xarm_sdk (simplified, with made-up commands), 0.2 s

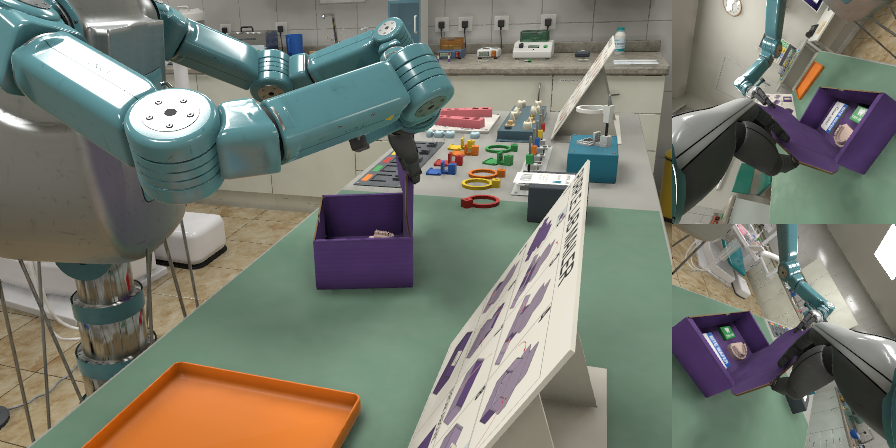R 540 -131 1042, 21 36 -91, -22 92 31, 7, tips 14 31 123, 16 63 124, 6 43 71. L 545 150 1043, 21 -37 -91, 24 92 -32, 13, tips 14 -28 124, 16 -67 126, 7 -43 74. Base. Camera 468 -1057 1300, -4 94 -34, 100 3 -5
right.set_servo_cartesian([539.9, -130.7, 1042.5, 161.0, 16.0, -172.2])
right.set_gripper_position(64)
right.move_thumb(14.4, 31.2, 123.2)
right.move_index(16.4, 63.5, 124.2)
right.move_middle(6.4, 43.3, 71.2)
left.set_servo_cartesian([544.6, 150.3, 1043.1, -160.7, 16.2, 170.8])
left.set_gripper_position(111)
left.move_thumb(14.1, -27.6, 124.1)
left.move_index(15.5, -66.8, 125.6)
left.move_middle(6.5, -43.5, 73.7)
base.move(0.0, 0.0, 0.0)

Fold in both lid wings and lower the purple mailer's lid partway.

right.set_servo_cartesian([534.3, -128.7, 1042.3, 160.9, 12.2, -181.2])
right.set_gripper_position(55)
right.move_thumb(15.8, 32.3, 123.2)
right.move_index(15.9, 62.3, 123.8)
right.move_middle(6.4, 43.3, 68.9)
left.set_servo_cartesian([539.5, 149.0, 1043.0, -160.7, 12.2, 179.7])
left.set_gripper_position(150)
left.move_thumb(15.4, -23.9, 124.9)
left.move_index(14.9, -68.0, 125.6)
left.move_middle(6.7, -43.7, 73.7)
base.move(0.1, 0.1, 0.0)
